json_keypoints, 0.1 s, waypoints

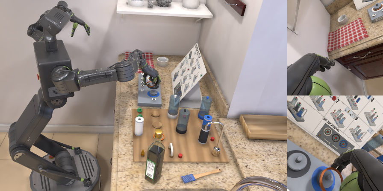R 581 -135 104, 0 0 -100, 91 -42 0, 53, tips 15 11 124, 24 79 125, 6 79 125, -10 42 56, -22 42 51. L 260 404 251, 0 -1 -100, -100 0 0, 96, tips 15 12 123, 21 -106 124, 4 -106 125, -13 -107 122, -28 -104 102. Base. Camera -95 -1439 1022, 36 74 -57, 92 -39 7
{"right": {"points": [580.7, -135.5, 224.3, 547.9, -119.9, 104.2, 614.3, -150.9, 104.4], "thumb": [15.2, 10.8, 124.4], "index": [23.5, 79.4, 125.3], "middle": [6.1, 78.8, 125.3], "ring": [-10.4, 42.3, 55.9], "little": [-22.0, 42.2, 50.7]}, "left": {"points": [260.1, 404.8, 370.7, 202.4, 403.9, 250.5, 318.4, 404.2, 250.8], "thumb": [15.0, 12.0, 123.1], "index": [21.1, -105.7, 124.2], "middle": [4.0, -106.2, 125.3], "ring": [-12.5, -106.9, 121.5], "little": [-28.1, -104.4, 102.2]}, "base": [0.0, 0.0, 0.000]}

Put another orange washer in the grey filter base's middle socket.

{"right": {"points": [623.8, -78.4, 204.4, 597.7, -65.9, 84.4, 651.1, -89.7, 84.5], "thumb": [15.6, 22.0, 123.5], "index": [22.9, 72.4, 124.5], "middle": [6.1, 72.8, 124.2], "ring": [-9.7, 41.7, 57.3], "little": [-21.5, 41.9, 51.1]}, "left": {"points": [260.6, 403.9, 370.4, 202.4, 404.0, 250.5, 318.4, 404.0, 250.3]}, "base": [-0.2, -0.2, 0.000]}
